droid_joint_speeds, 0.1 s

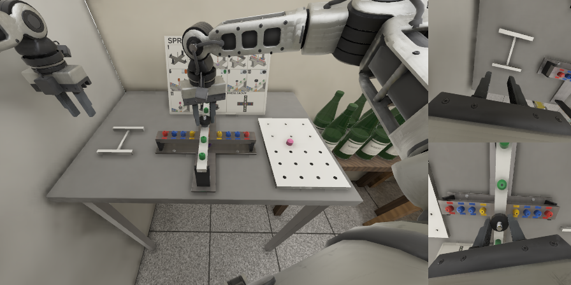R joints 105 30 -107 88 -77 81 60, 490 -133 111, 0 -1 -100, 8 100 -1, 35. L joints 100 19 -101 46 102 -92 5, 600 195 148, -1 0 -100, -35 -93 0, 36. Torso joints 459. Base. Head -20 46. Camera 115 -27 419, 65 -24 -72, -34 -94 0

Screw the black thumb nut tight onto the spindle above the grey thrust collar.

[0.22, -0.07, -0.32, -0.03, 0.24, -0.18, 2.07, 0.99, 0.00, -0.01, 0.00, -0.01, 0.00, -0.01, -0.01, 0.68, -0.003, 0.000, 0.000, 0.00, 0.00, 0.00]
